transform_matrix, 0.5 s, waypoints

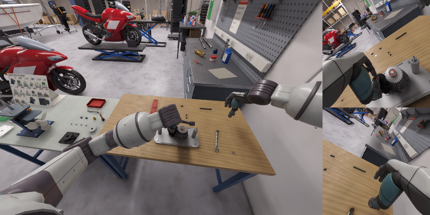R 692 -365 178, 0 -1 -100, 98 -17 1, 68, tips 21 13 153, 34 102 155, 9 102 154. L 570 -11 111, 0 -1 -100, -100 -1 0, 11, tips 24 -35 134, 26 -76 136, 9 -56 78. Base. Camera 157 10 670, 71 9 -70, 12 -99 0
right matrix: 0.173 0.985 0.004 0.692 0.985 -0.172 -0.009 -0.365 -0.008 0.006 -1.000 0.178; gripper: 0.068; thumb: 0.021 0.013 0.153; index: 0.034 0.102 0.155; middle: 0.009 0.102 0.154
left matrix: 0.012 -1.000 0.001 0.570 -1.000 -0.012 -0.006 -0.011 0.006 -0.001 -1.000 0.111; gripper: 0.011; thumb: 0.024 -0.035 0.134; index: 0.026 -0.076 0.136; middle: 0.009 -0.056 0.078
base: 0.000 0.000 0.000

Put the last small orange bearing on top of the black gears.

right matrix: 0.173 0.985 0.004 0.692 0.985 -0.172 -0.009 -0.365 -0.008 0.006 -1.000 0.179; gripper: 0.069
left matrix: 0.012 -1.000 0.002 0.571 -1.000 -0.012 -0.007 -0.010 0.007 -0.002 -1.000 0.098; gripper: 0.000; thumb: 0.024 -0.039 0.131; index: 0.027 -0.071 0.133
